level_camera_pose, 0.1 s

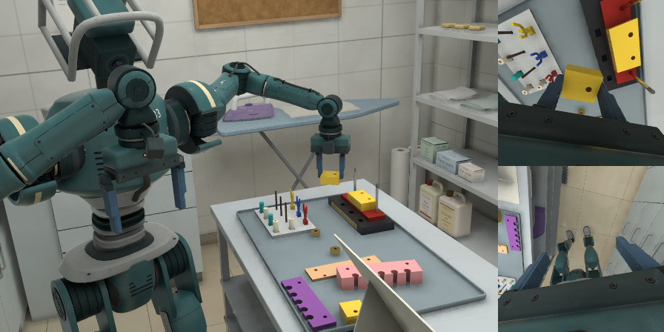R -186 344 776, 0 100 0, -75 0 -66, 110. L 213 558 1470, 0 100 0, 95 0 -32, 54. Base. Camera 1573, -2 33 94, 100 6 0
R453586444500600500425500434110 L553640618500600500595500468054 B500500500

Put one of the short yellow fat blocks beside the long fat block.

L561636631500600500600500491046
